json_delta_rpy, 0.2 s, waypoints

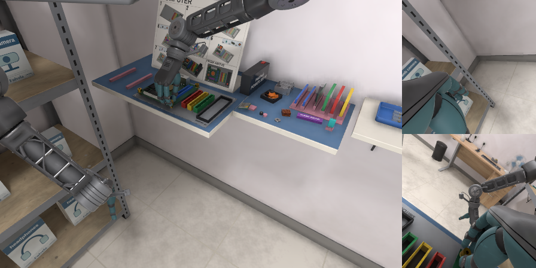R 325 -57 915, 0 1 -100, -91 41 0, 12, tips 15 34 125, 23 61 125, 6 60 125, -10 40 64. L 75 112 632, -1 0 -100, -88 -48 1, 96, tips 15 12 123, 21 -106 124, 4 -106 125, -13 -107 122. Camera -371 -267 1364, 76 11 -64, 15 -99 0

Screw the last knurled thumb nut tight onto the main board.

{"right": {"position": {"x": -1.1, "y": -0.5, "z": -1.0}, "rotation": {"roll": -0.2, "pitch": 0.5, "yaw": 4.5}, "grip": 0.04, "thumb": {"thumb_x": 1.0, "thumb_y": 8.0, "thumb_z": -3.0}, "index": {"index_x": 0.0, "index_y": -4.0, "index_z": -1.0}, "middle": {"middle_x": 0.0, "middle_y": -4.0, "middle_z": -2.0}, "ring": {"ring_x": 0.0, "ring_y": 0.2, "ring_z": 1.3}}, "left": {"position": {"x": -0.2, "y": -0.4, "z": -0.1}}}
